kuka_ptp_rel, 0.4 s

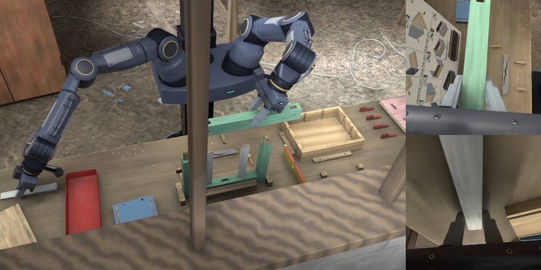R joints 65 68 46 39 -94 57 -107, 437 -807 20, -2 -57 -82, 100 -3 0, 27. L joints -9 60 45 31 -30 91 -59, 617 -39 347, -1 -50 -87, -100 1 0, 32. Torso joints 511. Base. Camera 1387 -418 1143, -67 20 -72, 27 96 1

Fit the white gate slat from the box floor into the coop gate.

R: PTP_REL {A1 1.87, A2 -8.09, A3 5.18, A4 4.28, A5 7.37, A6 6.97, A7 0.95}
R: GRIP(0.0)
L: PTP_REL {A1 -0.04, A2 0.02, A3 -0.01, A4 -0.10, A5 -0.01, A6 0.06, A7 -0.01}
L: GRIP(0.0)
